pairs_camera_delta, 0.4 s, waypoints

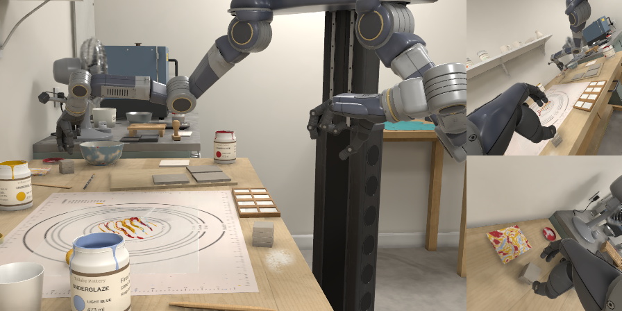R -530 -22 1678, 0 99 17, -57 -14 81, 50, tips 15 14 124, 24 79 125, 6 80 125, -10 40 66, -21 39 60. L 184 -25 995, -40 74 54, 72 61 -32, 50, tips 15 -14 125, 24 -79 125, 6 -79 125, -10 -40 66, -21 -39 59. Base. Camera 1206, 0 -99 -17

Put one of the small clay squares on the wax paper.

R: position x=-2 y=+30 z=+1 grip=+1 thumb thumb_x=+0 thumb_y=+0 thumb_z=+0 index index_x=+0 index_y=+0 index_z=+0 middle middle_x=+1 middle_y=+0 middle_z=+0 ring ring_x=+0 ring_y=+0 ring_z=+0 little little_x=-1 little_y=+0 little_z=+0 | L: position x=+0 y=+0 z=+0 rotation rx=+0.0 ry=-0.1 rz=+0.0 grip=-1 thumb thumb_x=+0 thumb_y=-1 thumb_z=+0 index index_x=+0 index_y=+1 index_z=+0 middle middle_x=+0 middle_y=+0 middle_z=+0 ring ring_x=+0 ring_y=+0 ring_z=+1 little little_x=-1 little_y=+0 little_z=+0 | base forward=+0 left=+0 turn_left=+0.0
